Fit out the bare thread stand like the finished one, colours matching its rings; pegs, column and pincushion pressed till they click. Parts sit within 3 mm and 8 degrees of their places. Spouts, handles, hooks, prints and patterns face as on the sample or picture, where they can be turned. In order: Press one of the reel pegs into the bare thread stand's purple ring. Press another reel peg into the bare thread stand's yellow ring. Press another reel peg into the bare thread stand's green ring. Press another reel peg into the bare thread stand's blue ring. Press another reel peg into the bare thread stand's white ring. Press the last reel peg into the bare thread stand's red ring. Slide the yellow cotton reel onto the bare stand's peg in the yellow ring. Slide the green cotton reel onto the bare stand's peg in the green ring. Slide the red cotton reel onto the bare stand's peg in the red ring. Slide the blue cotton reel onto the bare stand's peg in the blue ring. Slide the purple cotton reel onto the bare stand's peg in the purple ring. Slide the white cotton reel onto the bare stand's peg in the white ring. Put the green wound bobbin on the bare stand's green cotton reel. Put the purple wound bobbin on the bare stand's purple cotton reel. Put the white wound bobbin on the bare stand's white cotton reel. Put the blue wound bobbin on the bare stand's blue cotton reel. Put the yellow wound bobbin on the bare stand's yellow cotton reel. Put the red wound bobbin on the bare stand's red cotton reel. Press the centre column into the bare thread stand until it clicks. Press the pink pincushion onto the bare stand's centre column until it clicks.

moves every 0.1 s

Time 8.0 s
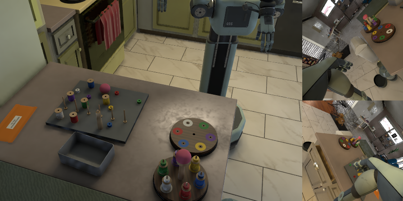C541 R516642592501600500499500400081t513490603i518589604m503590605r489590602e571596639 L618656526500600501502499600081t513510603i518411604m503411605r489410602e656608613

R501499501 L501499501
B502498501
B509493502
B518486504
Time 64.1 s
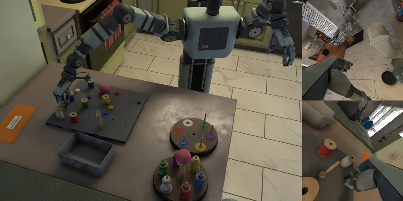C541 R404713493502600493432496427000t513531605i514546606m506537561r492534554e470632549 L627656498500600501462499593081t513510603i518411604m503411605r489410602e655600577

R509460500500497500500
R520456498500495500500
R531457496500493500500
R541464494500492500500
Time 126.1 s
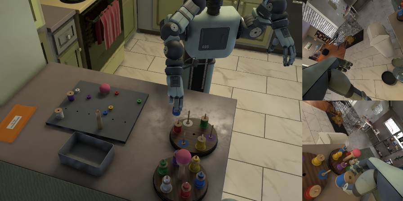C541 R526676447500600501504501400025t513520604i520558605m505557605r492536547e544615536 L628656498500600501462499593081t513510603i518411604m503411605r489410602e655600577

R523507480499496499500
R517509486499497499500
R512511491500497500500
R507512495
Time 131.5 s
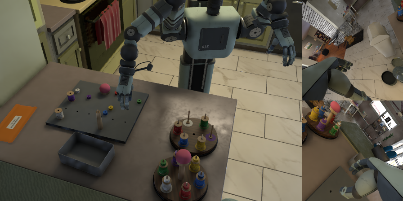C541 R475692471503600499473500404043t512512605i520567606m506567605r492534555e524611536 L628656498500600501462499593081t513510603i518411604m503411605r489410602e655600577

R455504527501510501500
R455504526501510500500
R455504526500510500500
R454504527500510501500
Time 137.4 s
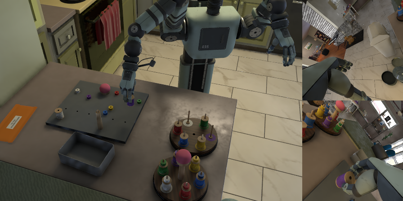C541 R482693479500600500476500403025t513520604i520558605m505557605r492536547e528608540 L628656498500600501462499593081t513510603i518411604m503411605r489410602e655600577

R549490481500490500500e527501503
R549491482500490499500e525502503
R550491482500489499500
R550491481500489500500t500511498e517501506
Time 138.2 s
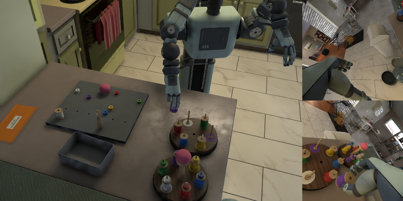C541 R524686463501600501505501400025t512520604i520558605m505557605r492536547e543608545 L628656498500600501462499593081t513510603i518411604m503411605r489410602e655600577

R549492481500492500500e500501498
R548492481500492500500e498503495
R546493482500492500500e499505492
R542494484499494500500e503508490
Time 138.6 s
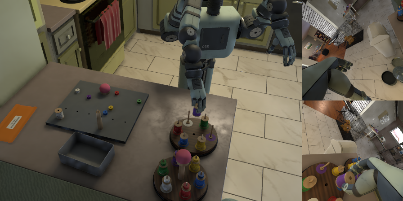C541 R545683454500600501518501402025t512520604i520558605m505557605r492536547e543609544 L628656498500600501462499593081t513510603i518411604m503411605r489410602e655600577

R537496487499495500500e502508490
R530498490500496500500e501508490
R522499492500497499500
R515500495
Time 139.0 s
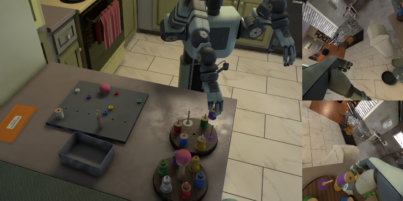C541 R559682449500600501524501403025t512520604i520558605m505557605r492536547e544612540 L628656498500600501462499593081t513510603i518411604m503411605r489410602e655600577

R508504498500499500500
R503506500
hold
hold
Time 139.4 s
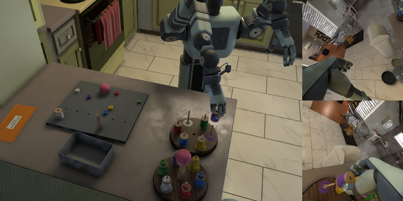C541 R562684448500600501525501403025t512520604i520558605m505557605r492536547e545613539 L628656498500600501462499593081t513510603i518411604m503411605r489410602e655600578

hold
hold
R499500501
R498500501
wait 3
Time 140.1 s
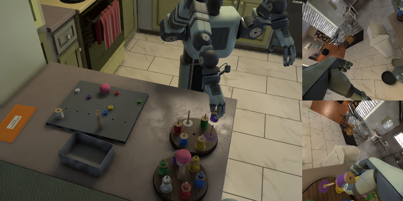C541 R561684448500600501525501403025t512520604i520558605m505557605r492536547e545613539 L628656498500600501462499593081t513510603i518411604m503411605r489410602e655600577

R499507502499500499500
R499514502e496503494
R499516502500500499500e493503493
R498514501
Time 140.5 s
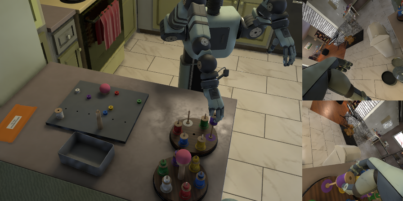C541 R561690448502600501525500403025t512520604i520558605m505557605r492536547e544614537 L628656498500600501462499593081t513510603i518411604m503411605r489410602e655600577

R499512501
R500512502
R500517502
R500524501
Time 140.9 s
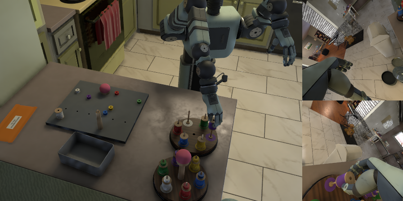C541 R561697448502600501525500403025t512520604i520558605m505557605r492536547e544616535 L628656498500600501462499593081t513510603i518411604m503411605r489410602e655600577

R500530501
R499530501e495512486
R499521501e492509489
R499511501t501508498i500495499m500497499
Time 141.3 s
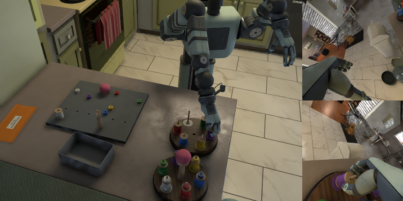C541 R561708448502600501525500403025t512520604i520558605m505557605r492536547e543620530 L628656498500600501462499593081t513510603i518411604m503411605r489410602e655600577

R499504501t500503500i500498500m500499500
Rt500499500i500501500m500501500
hold
Rt500499500i500501500m500501500
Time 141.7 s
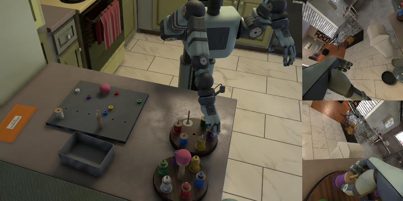C541 R561709448502600501525500403028t512518605i520559605m505559605r492536547e543621530 L628656498500600501462499593081t513510603i518411604m503411605r489410602e655600578

Ri500501500m500501500
Rt500497500i500503500m500503500
R500500502t500494500i500506500m500506500r500499502
Rt501495500i500505500r500499504
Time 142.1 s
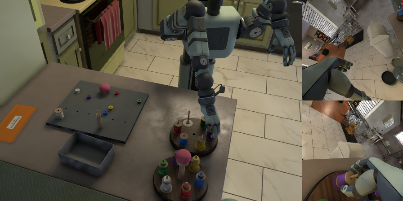C541 R561709448502600501525500403036t512515605i520563605m505563605r492536548e543621530 L628656498500600501462499593081t513510603i518411604m503411605r489410602e655600577

R500499501r500499504
Rt501501500i500499500m501500500r500499505
R499492501t500498500i500502500m500502500r500499504
R499482501r500499504
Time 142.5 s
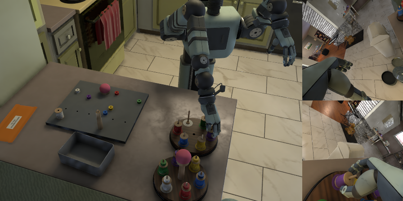C541 R561707448502600501525500403040t513513605i520565605m505565605r492534554e543620530 L628656498500600501462499593081t513510603i518411604m503411605r489410602e655600578

R496470502500501500500t500498500
R490459504500502500500m500501500
R475463507500504500500
R459474509500506500500
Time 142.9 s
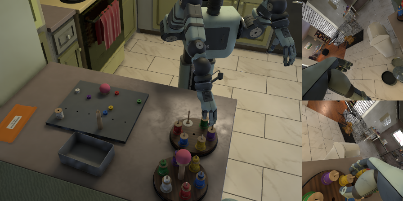C541 R553692450501600500520500402042t513512605i520567605m505567605r492534555e540613537 L628656498500600501462499593081t513510603i518411604m503411605r489410602e655600578

R451484510500507500500
R448490510500508500500
R447492511500508500500
R447493512500509500500
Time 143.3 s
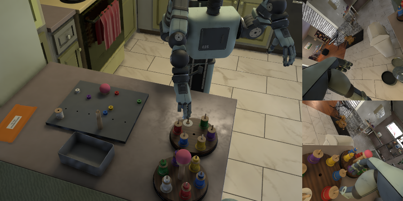C541 R530687454502600500508500400042t513512605i520567605m505567605r492534555e530607542 L628656498500600501462499593081t513510603i518411604m503411605r489410602e655600577

R449494512500510500500
R449496511500510501500
R448497511500510501500
R448497511500511500500
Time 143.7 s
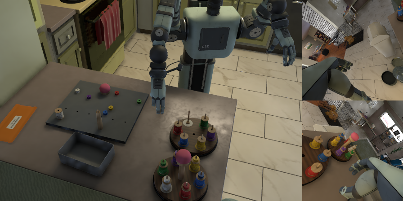C541 R507686459502600500492500400042t513512605i520567605m505567605r492534555e521605545 L628656498500600501462499593081t513510603i518411604m503411605r489410602e655600577

R448498512500511500500
R448499512500511501500
R449500512500511501500
R449500511500511500500
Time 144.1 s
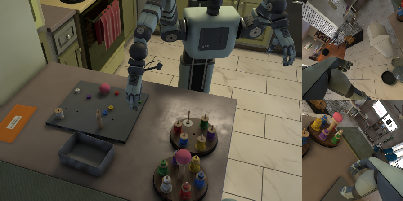C541 R484686463501600500476500403042t513512605i520567605m505567605r492534555e512605547 L628656498500600501462499593081t513510603i518411604m503411605r489410602e655600577

R449500511500511500500
R448501512500511500500
R449502512500511501500
R450503511500511501500
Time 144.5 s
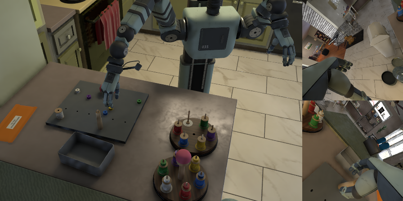C541 R464687467501600500461500408042t513512605i520567605m505567605r492534555e503608547 L628656498500600501462499593081t513510603i518411604m503411605r489410602e655600577

R449503511500511500500
R450504512500511500500
R449505512500510501500
R449505512500510501500
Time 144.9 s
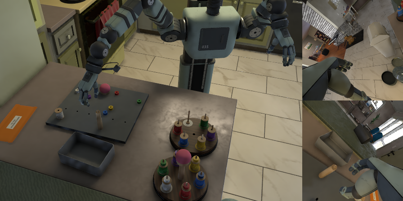C541 R438690472501600500445500416042t513512605i520567605m505567605r492534555e492613546 L627656498500600501462499593081t513510603i518411604m503411605r489410602e655600577

R450507511500510500500
R451509511500509500500
R452511512500508501500
R453512511500508501500
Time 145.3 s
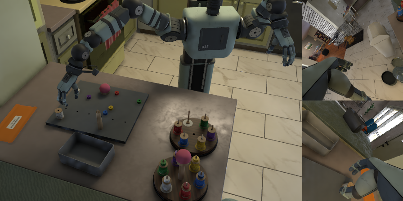C541 R415694476501600500434501425042t513512605i520567605m505567605r492534555e481623544 L627656498500600501462499593081t513510603i518411604m503411605r489410602e655600577

R458515510500507501500
R465518508500505501500
R477518506500504500500
R488516504500503500500
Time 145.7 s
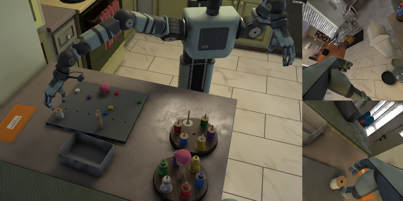C541 R401703479502600500428502430042t513512605i520567605m505567605r492534555e472635543 L627656498500600501462499593081t513510603i518411604m503411605r489410602e655600577

R496509502
R500503502
hold
hold
hold
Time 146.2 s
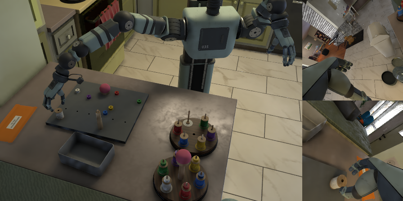C541 R401705479501600500428501431042t513512605i520567605m505567605r492534555e471638542 L628656498500600501462499593081t513510603i518411604m503411605r489410602e655600577

hold
hold
R503498501
hold
R502498501
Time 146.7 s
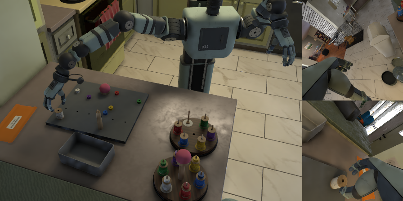C541 R401705479501600500428501430042t513512605i520567605m505567605r492534555e471637542 L627656498500600501462499593081t513510603i518411604m503411605r489410602e655600577

hold
hold
R501510501499501500500
R500520502t500502500i500498500m500499500
R500518502t500504500
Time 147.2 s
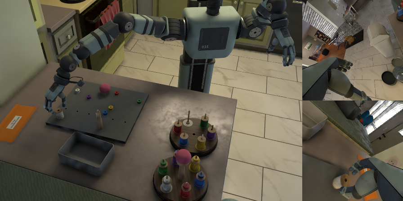C541 R401709479501600500427501431042t513512605i520567605m505566605r492534555e470639542 L628656498500600501462499593081t513510603i518411604m503411605r489410602e655600577

R500511501t500508499i500496500m500497500r500500498
R501505501t500501500i500499500m501500500r499500500
Rm500499500r500500501
Rr500500501
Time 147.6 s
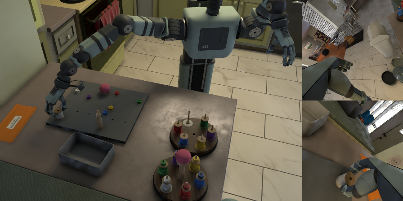C541 R401713479501600499427501431037t513515605i520564605m505565605r492534556e470641541 L628656498500600501462499593081t513510603i518411604m503411605r489410602e655600577

Rt500501500i500498500m500499500
Rt500505500i500495500m500495500
Ri500495500
Rt500505500i500494500m500495500
Rt500505500i500494500m500495500
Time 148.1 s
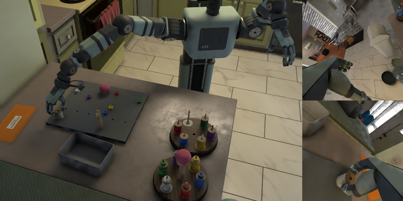C541 R401713479501600499427501431029t513519605i520560606m505561605r492534556e470641541 L627656498500600501462499593081t513510603i518411604m503411605r489410602e655600577

Rt500499500i500496500m500495500
Rt500503499i500498499m500499499
Rt501509498i499497499m500499499r500500498
Rt501514497i499496499m500498499
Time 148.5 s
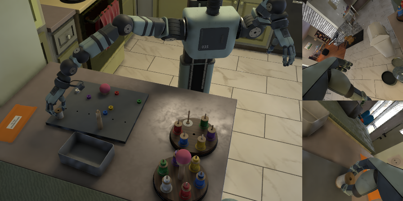C541 R401713479501600499427501431027t513519605i520557605m505559605r492534555e470641541 L627656498500600501462499593081t513510603i518411604m503411605r489410602e655600577

Ri499495499m500496499r500500497
R502497502i499493498m500494498
R504489502r500500498
R509479500500498500500r500500498
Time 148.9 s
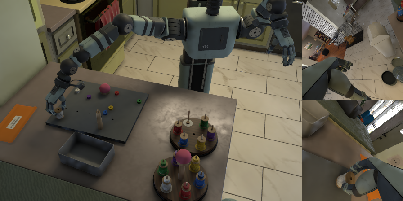C541 R401711479501600499427501431025t513520604i520557605m505559605r492534552e470640542 L627656498500600501462499593081t513510603i518411604m503411605r489410602e655600577

R524474499500496500500r500500498
R540473499500494500500
R548475498500492501500t501512497r500500498
R551480497500491500500
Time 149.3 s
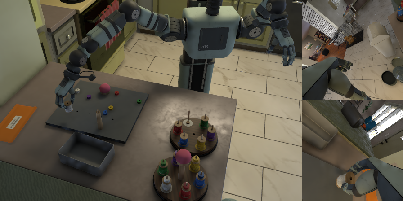C541 R416700478501600499434500425025t513520604i520557605m505559605r492534550e479625544 L628656498500600501462499593081t513510603i518411604m503411605r489410602e655600577

R552483497500490500500
R552485497500490500500r500501498
R553487497500489499500
R554487496500488499500
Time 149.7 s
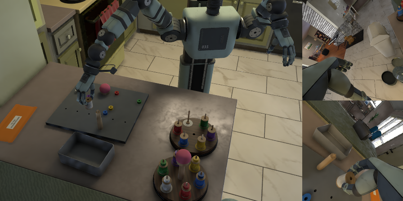C541 R439694476501600499447500415025t513520604i520557605m505559605r492535548e491613548 L627656498500600501462499593081t513510603i518411604m503411605r489410602e655600577

R554488496501488500500
R554489496501488500500r500501499
R554489496500488500500
R554490496500488500500
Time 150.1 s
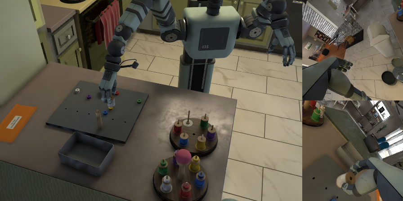C541 R463689474500600500464500407025t513520604i520557605m505559605r492536547e503605551 L628656498500600501462499593081t513510603i518411604m503411605r489410602e655600577

R553491497500488499500
R554491497500488499500
R554491496500488500500
R554491496500488500500
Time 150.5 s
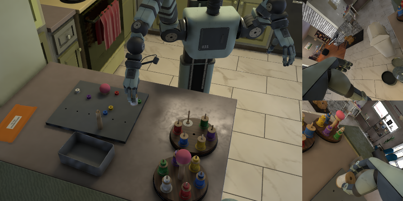C541 R487685472500600500482500402025t513520604i520557605m505559605r492536547e513601554 L628656498500600501462499593081t513510603i518411604m503411605r489410602e655600577

R554493496500489500500
R555493496500489500500
R555493497500489499500
R553494497500490499500
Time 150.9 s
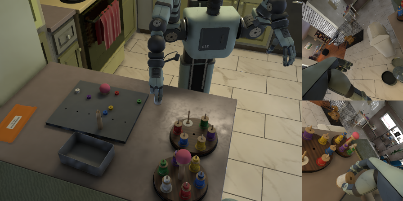C541 R508683471500600500497500400025t513520604i520557605m505559605r492536547e523600556 L628656498500600501462499593081t513510603i518411604m503411605r489410602e655600577

R551496497500491500500
R547496497500492500500
R540497497500493500500
R533499498500495499500
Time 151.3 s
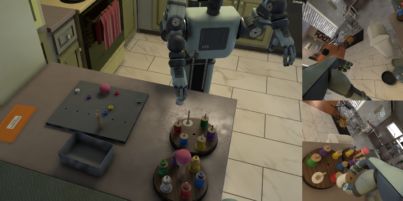C541 R532681469499600501511501401025t513520604i520557605m505559605r492536547e531600556 L628656498500600501462499593081t513510603i518411604m503411605r489410602e655600577

R525500499500497499500e514503496
R517501500500498500500e512503496
R510504500
R504506501500499500500
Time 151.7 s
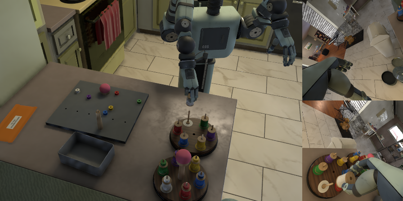C541 R540682468500600501515501401025t513520604i520557605m505559605r492536547e536601555 L628656498500600501462499593081t513510603i518411604m503411605r489410602e655600577

R500504501
R499501501
hold
hold
hold
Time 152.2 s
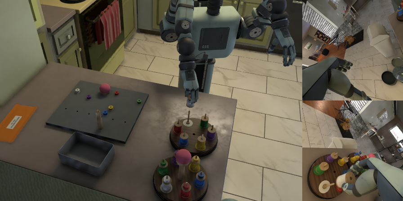C541 R541684468500600501515501401025t513520604i520557605m505559605r492536547e536601555 L628656498500600501462499593081t513510603i518411604m503411605r489410602e655600577

hold
R499500501
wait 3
R499507502
R499515503499500499500
